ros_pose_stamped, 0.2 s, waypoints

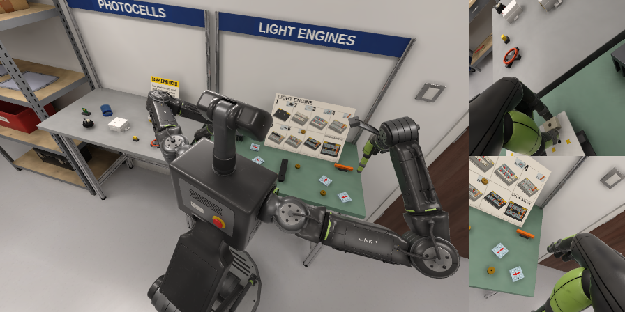R 374 -339 347, 0 1 -100, 100 0 0, 96, tips 15 -12 123, 21 106 124, 4 106 125, -13 107 122, -28 104 102. L 364 381 31, 0 -2 -100, 30 -96 1, 4, tips 15 -33 124, 16 -59 125, 6 -45 63, -10 -41 57, -22 -41 51. Base. Camera -335 -247 870, 61 37 -70, 56 -83 5
right_pose: {position: {x: 0.3742, y: -0.3386, z: 0.3470}, orientation: {x: -0.707, y: -0.707, z: -0.003, w: 0.003}}
right_gripper: {position: 0.0960}
right_thumb: {thumb_x: 0.0149, thumb_y: -0.0120, thumb_z: 0.1231}
right_index: {index_x: 0.0211, index_y: 0.1056, index_z: 0.1242}
right_middle: {middle_x: 0.0039, middle_y: 0.1063, middle_z: 0.1253}
right_ring: {ring_x: -0.0125, ring_y: 0.1067, ring_z: 0.1216}
right_little: {little_x: -0.0281, little_y: 0.1044, little_z: 0.1022}
left_pose: {position: {x: 0.3637, y: 0.3807, z: 0.0306}, orientation: {x: 0.989, y: 0.149, z: -0.002, w: 0.008}}
left_gripper: {position: 0.0041}
left_thumb: {thumb_x: 0.0150, thumb_y: -0.0330, thumb_z: 0.1243}
left_index: {index_x: 0.0157, index_y: -0.0593, index_z: 0.1250}
left_middle: {middle_x: 0.0064, middle_y: -0.0447, middle_z: 0.0630}
left_ring: {ring_x: -0.0099, ring_y: -0.0412, ring_z: 0.0567}
left_little: {little_x: -0.0216, little_y: -0.0412, little_z: 0.0513}
base: {forward: 0.0000, left: 0.0000, turn_left: 0.000}

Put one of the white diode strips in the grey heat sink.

right_pose: {position: {x: 0.3743, y: -0.3385, z: 0.3470}, orientation: {x: -0.707, y: -0.707, z: -0.003, w: 0.003}}
left_pose: {position: {x: 0.3640, y: 0.3811, z: 0.0341}, orientation: {x: 0.989, y: 0.149, z: -0.002, w: 0.007}}
left_gripper: {position: 0.0000}
left_thumb: {thumb_x: 0.0160, thumb_y: -0.0470, thumb_z: 0.1203}
left_index: {index_x: 0.0177, index_y: -0.0463, index_z: 0.1210}
left_middle: {middle_x: 0.0063, middle_y: -0.0447, middle_z: 0.0629}
left_ring: {ring_x: -0.0106, ring_y: -0.0429, ring_z: 0.0559}
left_little: {little_x: -0.0213, little_y: -0.0412, little_z: 0.0512}
